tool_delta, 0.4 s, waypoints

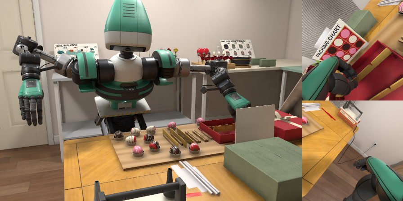R -409 301 931, 0 100 0, 34 0 -94, 96, tips 15 -12 123, 21 106 124, 4 106 125, -13 107 122, -28 104 102. L 362 387 1053, 22 97 -6, -28 13 95, 0, tips 14 -40 124, 24 -53 125, 6 -53 126, -10 -43 56, -22 -42 51. Base. Camera 435, 0 25 97, 100 1 0

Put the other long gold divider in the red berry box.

R500500500 L503502516500502500500t502490497i499506498m500506496r500500500l501501501 B500500500
